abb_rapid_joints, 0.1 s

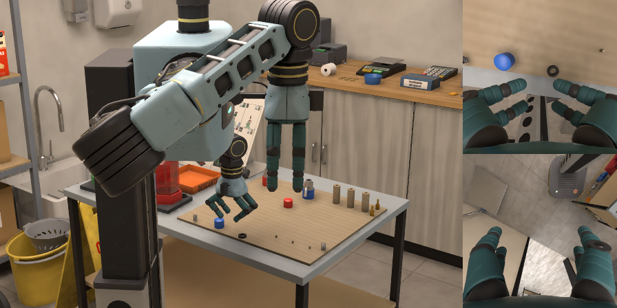R joints 108 104 -70 142 -62 115 134, 241 -341 485, 0 0 -100, 0 100 0, 112, tips 19 -66 131, 19 66 131, -19 66 131, -19 -66 131. L joints -55 -13 34 125 21 -74 118, 82 369 59, -1 0 -100, 91 -42 -1, 33, tips 18 24 110, 19 -25 110, -19 -25 110, -19 25 110. Torso joints 858. Base. Camera 256 -1290 839, -10 94 -33, 99 10 -1
T_ROB_R: MoveAbsJ [107.6,103.8,-70.1,142.1,-61.7,115.2,134.0], vmax, fine, tool0;
T_ROB_R: g_MoveTo 111.7;
T_ROB_R: Set_thumb [18.6,-65.9,131.1];
T_ROB_R: Set_index [18.6,65.7,131.2];
T_ROB_R: Set_middle [-18.6,65.7,131.2];
T_ROB_R: Set_ring [-18.6,-65.7,131.2];
T_ROB_L: MoveAbsJ [-54.8,-12.8,34.1,125.3,21.4,-73.6,118.4], vmax, fine, tool0;
T_ROB_L: g_MoveTo 32.7;
T_ROB_L: Set_thumb [18.4,24.3,109.5];
T_ROB_L: Set_index [18.6,-24.6,109.8];
T_ROB_L: Set_middle [-18.6,-24.6,109.7];
T_ROB_L: Set_ring [-18.6,24.7,109.6];
Set_torso [858.2];
Set_base [0.0,0.0,0.0];

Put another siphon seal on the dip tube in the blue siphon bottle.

T_ROB_R: MoveAbsJ [107.5,103.9,-70.2,142.2,-61.7,115.1,134.0], vmax, fine, tool0;
T_ROB_L: MoveAbsJ [-52.9,-11.5,30.3,122.9,18.5,-71.9,122.7], vmax, fine, tool0;
T_ROB_L: g_MoveTo 32.5;
T_ROB_L: Set_thumb [18.5,24.0,109.8];
T_ROB_L: Set_index [18.6,-24.8,109.8];
T_ROB_L: Set_middle [-18.6,-24.3,109.8];
T_ROB_L: Set_ring [-18.6,24.4,109.6];
